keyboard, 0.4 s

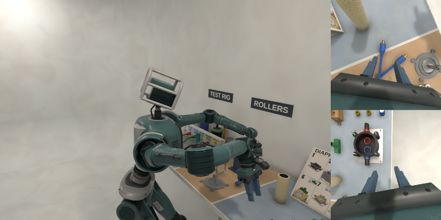R 369 530 759, 21 94 -26, -77 -1 -64, 46. L 514 610 1132, -6 91 -42, -99 1 14, 47. Base. Camera 718, 0 23 97, 100 -1 0

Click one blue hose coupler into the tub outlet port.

R> a1 f10 s11 e2 L> d11 f19 s8 k2 q4
